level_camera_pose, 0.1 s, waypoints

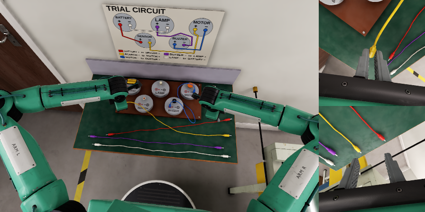R 282 894 370, 42 91 2, 37 -20 91, 46. L -193 861 409, -15 98 13, 33 18 -93, 11. Camera 1047, 0 91 42, 100 1 0
R571723342542591502537480591046 L452715352485598513533518407011

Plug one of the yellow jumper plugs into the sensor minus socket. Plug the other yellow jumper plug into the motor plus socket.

R574728336557582498523486596046 L452715352485598513533518407000
